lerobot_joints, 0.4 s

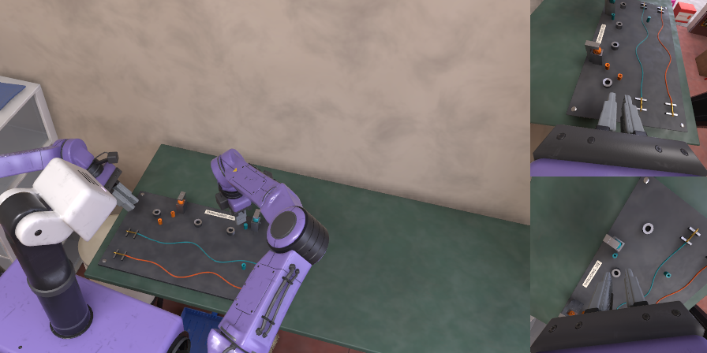R joints 117 14 52 83 94 74 75, 577 -68 90, 15 -3 -99, -63 -78 -8, 24. L joints 102 67 61 97 123 61 -94, 517 228 61, 8 -70 -71, -99 -12 0, 14. Torso joints 640. Base. Camera -241 -426 1196, 65 23 -73, 37 -93 4
{"right_j1.pos": 117.4, "right_j2.pos": 14.2, "right_j3.pos": 51.7, "right_j4.pos": 82.5, "right_j5.pos": 93.9, "right_j6.pos": 73.5, "right_j7.pos": 74.6, "right_grip.pos": 25, "left_j1.pos": 102.2, "left_j2.pos": 66.7, "left_j3.pos": 60.6, "left_j4.pos": 97.5, "left_j5.pos": 123.0, "left_j6.pos": 60.7, "left_j7.pos": -94.0, "left_grip.pos": 14, "t1.pos": 639.9, "forward.pos": 0.0, "left.pos": 0.0, "turn_left.pos": 0.0}

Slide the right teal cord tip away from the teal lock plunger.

{"right_j1.pos": 110.4, "right_j2.pos": 3.5, "right_j3.pos": 48.3, "right_j4.pos": 67.3, "right_j5.pos": 94.3, "right_j6.pos": 80.3, "right_j7.pos": 85.5, "right_grip.pos": 25, "left_j1.pos": 102.0, "left_j2.pos": 66.6, "left_j3.pos": 60.4, "left_j4.pos": 97.5, "left_j5.pos": 122.9, "left_j6.pos": 60.2, "left_j7.pos": -93.8, "left_grip.pos": 14, "t1.pos": 640.0, "forward.pos": 0.0, "left.pos": 0.0, "turn_left.pos": 0.0}
